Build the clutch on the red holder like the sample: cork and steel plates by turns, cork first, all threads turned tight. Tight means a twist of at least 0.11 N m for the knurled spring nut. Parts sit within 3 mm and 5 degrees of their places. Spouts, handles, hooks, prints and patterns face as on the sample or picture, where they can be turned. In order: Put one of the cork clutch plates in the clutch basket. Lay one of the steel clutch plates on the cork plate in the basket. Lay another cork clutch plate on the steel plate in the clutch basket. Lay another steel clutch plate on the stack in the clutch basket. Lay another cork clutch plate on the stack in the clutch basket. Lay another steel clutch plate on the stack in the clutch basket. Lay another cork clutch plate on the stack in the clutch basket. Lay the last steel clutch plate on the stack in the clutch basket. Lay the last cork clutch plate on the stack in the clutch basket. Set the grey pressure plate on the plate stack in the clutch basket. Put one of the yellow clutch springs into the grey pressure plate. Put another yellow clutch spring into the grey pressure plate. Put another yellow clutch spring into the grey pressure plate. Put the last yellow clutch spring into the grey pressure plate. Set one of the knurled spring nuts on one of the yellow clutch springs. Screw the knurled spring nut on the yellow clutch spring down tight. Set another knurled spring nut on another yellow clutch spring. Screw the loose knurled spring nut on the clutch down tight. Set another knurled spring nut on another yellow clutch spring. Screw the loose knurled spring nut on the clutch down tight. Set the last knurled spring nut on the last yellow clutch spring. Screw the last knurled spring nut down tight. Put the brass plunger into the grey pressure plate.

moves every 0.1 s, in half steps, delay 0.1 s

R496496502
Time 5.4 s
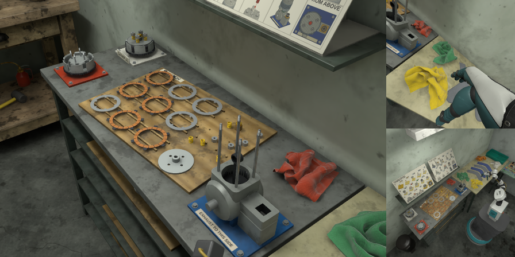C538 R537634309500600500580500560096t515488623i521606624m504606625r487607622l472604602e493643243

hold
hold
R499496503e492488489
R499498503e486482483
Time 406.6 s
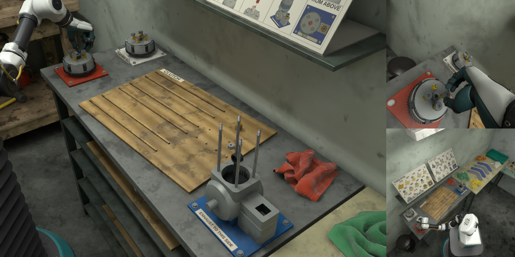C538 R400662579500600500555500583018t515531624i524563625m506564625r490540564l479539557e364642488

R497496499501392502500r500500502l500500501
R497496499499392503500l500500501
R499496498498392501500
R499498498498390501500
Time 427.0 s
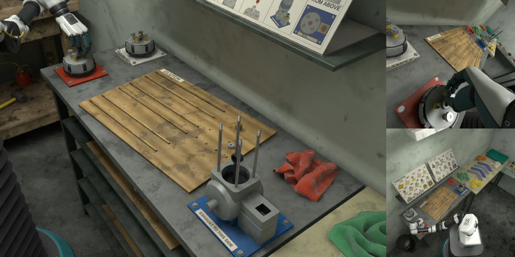C538 R399664580501600501580500440009t514534624i523559625m506558625r490542556l478542551e359621516

R499494498498500501500
hold
hold
R499494498500496500500t502513496i499494498m500495498r500501500
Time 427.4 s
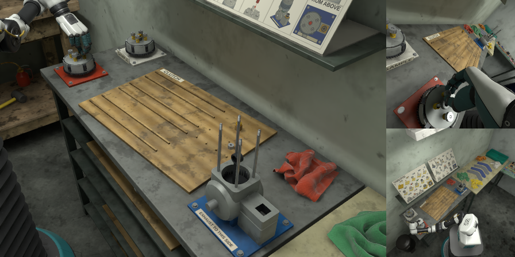C538 R399664579500600500580500440009t515534624i523559625m506558625r490542556l478542551e360620517

R499494498500490500500t501504499i500498499m500498499
R499490498500478500500t500499500i500501500m500501500r500499500
R499488498500462500500t500497500i500503500m500503500r500499500
R497488499500432500500m500503500
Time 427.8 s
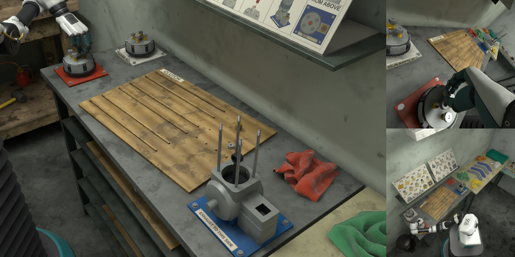C538 R400663580500600500586500449012t515532624i524559625m506559625r490542556l478542551e359622515

R496494498500404500500
R495498496500388500500
R498496497502386499500i500501500m500502500r500499504l501498503
R499496498502386499500m500503500l501497504
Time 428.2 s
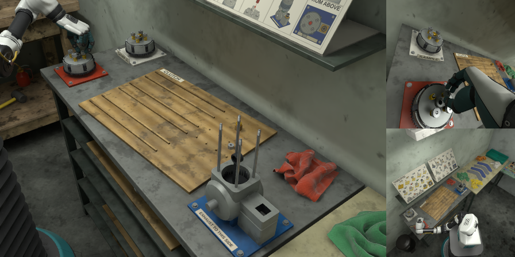C538 R399663580499600500599501515015t515531624i524562625m506561625r490541556l478542551e356633503

R499498498502388499500i500501500r500499507l500499503
R499498498501386497500t500499501i500501501l501498503
R499496498502386499500r500500504l501498503
R497496499500386500500l501498503
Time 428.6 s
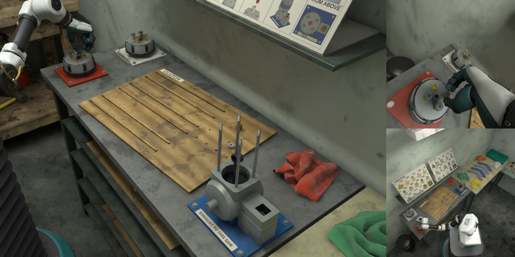C538 R400663579500600500558500581018t515530624i524563625m506564625r490540563l479539556e362641489

R497498499500384500500r500500502l500500502
R496498498500384500500
R498496497498386501500l500500501
R499496498498386501500r500500501l500500501
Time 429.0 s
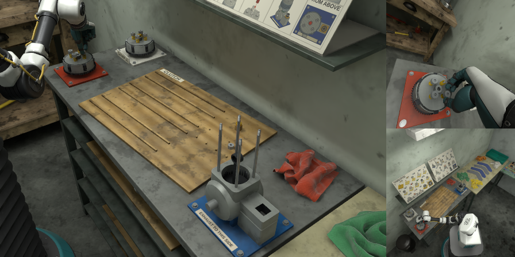C538 R399663579501600500470500596019t515530625i524563626m506564625r490540566l479539558e387639485

R497496499498386501500
R497496499499386503500l500501501
R499496498499392503500
R499500498498412501500
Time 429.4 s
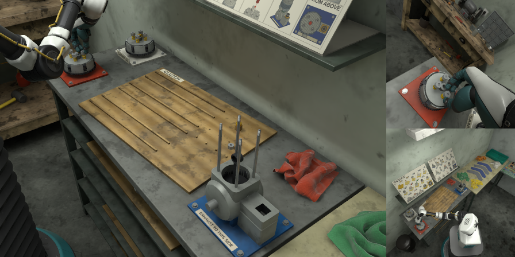C538 R399663580501600501416500554019t515530625i524563626m506564625r490540566l478539559e394631494

R496506498498442501500
R498504497500472500500
R498498497500490500500
hold
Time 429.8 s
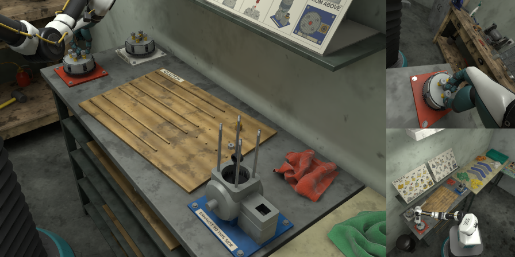C538 R399664580500600501402500520019t515530625i524563626m506564625r490540566l478539560e394623505

hold
R499498498500506500500t500507500i500494500m500496501
R499498498500514500500
R499496498500538500500t500502499m500495500
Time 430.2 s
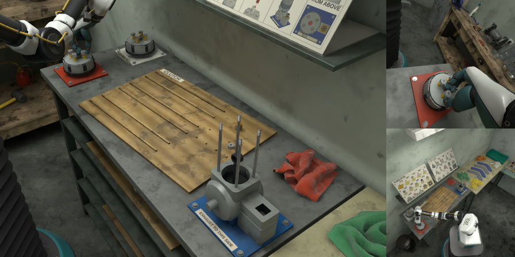C538 R400664580500600500403500522015t515532625i524561626m506562626r490540566l478539560e394623506

R496496498500564500500t501506498i499498499m500499499
R496498498500588500500t502512496i499495498m500497498r500500498l500500498
R496498498500606500500t502518494i499493497m500495497r500500497l501500497
R497496499500612500500t503519494i499492497m500493497
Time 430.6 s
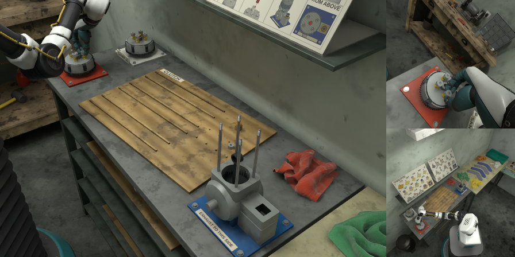C538 R400664579500600499425500566010t514534624i524558626m506560625r490540565l478539559e395630495

R496496501502614499500i498491497m499492497r500500497l501501497
R496496501502612499500r500500497
R497496502500610500500t504518494l500500498
R498496501500612500500m500493497r500500497l500500498
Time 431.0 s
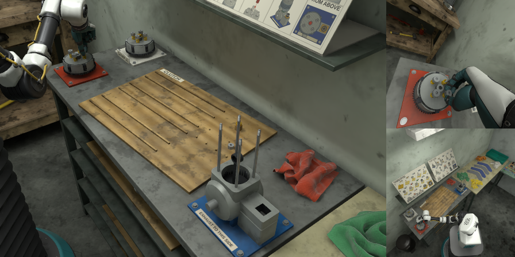C538 R399664579499600500495500600008t513535624i524558625m505559625r490540562l479540555e383640484

R498496501499614498500
R498496501499616498500t504517494i498492497m500495497r500501497l500501498
R498496501499616498500t504515495l500501498
R498496501499616498500i498493497r500501498
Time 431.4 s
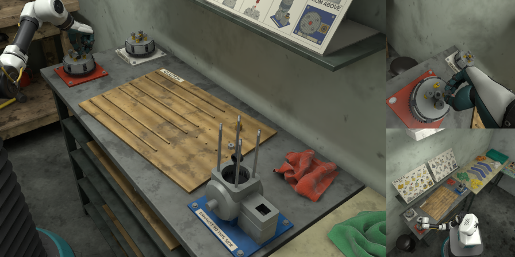C538 R399664579499600501569500572008t514535624i524558625m506559625r490540559l479540553e363642487

R498496501496614498500i498492497r500501498l500501498
R500496500497614499500t504517494
R500496500497616499500t504518494i498491497m500494498r499501499
R499496498497616499500r499502499
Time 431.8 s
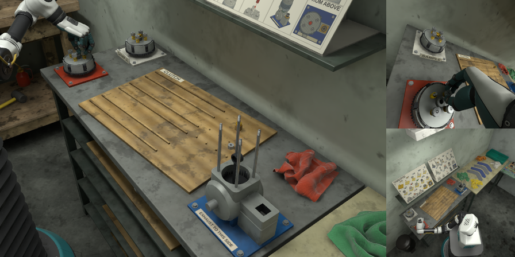C538 R399664580499600501600501500008t514535624i523558625m506559624r490541557l478542551e356634501

R499494498497610499500
R499494496497574499500
R499494496498532501500
hold
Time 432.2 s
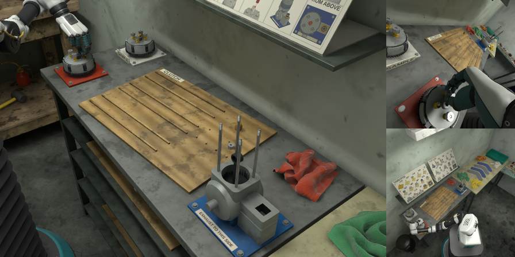C538 R399664580501600500581500441008t513535624i523558625m506559625r490543556l478542551e359621516

Rt505516494
Rt504513496i499493498m500495498
R498494497499498498500t501505499i500497499m500498499
R498494497499492498500t499499500i500501500m500501500
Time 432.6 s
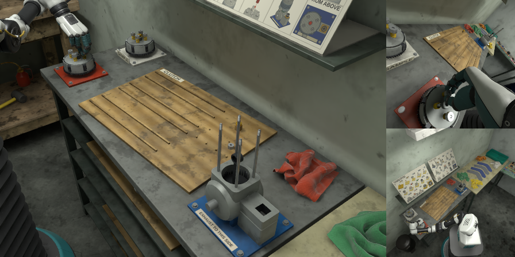C538 R399664580500600500580500440009t514535624i524558626m506559625r490543556l478542551e360621517

R499492498500480500500t499498500i500503500m500504500
R499488498500464500500t500497500i500505500m500505500
R498490497500434500500i500504500
R496496498500404500500m500501500
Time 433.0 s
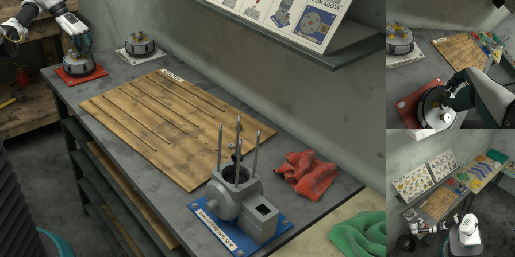C538 R400663580500600500590500456016t514531625i524562626m506563625r490543556l478542551e359624514

R496498498500388500500t500499499r500499502l500499501
R498496497500386500500
R501496497499386498500t501499500r500498506l501498505
R499498498501386497500r500499504l501499504
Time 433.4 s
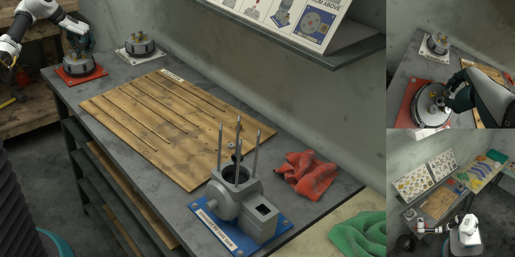C538 R399663579499600500595501532018t514530624i524563626m506563625r490542558l478541552e356636499

R497498499502386499500
R497496499500388500500m501501501r500500502l501498503
R499496498500388500500r500500502
R499496498500388500500l501499503
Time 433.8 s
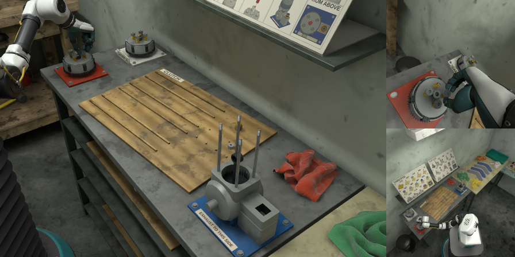C538 R400663580501600500542500591019t515529625i524564626m506564625r490541562l479539556e365642487

R496498498501388502500r500500502
R497496499499388503500r500500502
R499498498498386501500r500500502l500501501
R499496498498386501500
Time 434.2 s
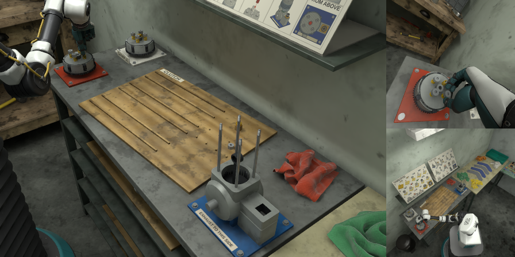C538 R400663579501600500455500589019t515529625i524564626m507564626r490541565l479538559e390637487

R497500499499408503500r500499501
R497504499499438503500
R498506497498468501500
R498500497500488500500
